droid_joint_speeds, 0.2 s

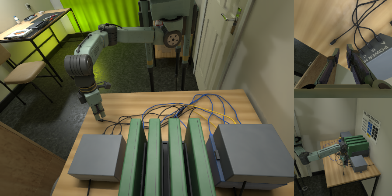R joints 84 103 -83 83 96 -94 57, 671 -398 106, 7 -10 -99, 83 56 0, 21. Torso joints 588. Camera 1054 -142 592, -67 -5 -74, 5 99 -11

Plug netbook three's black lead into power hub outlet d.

[0.02, 0.06, -0.07, -0.01, 0.02, -0.04, 0.92, 0.83, -0.001]
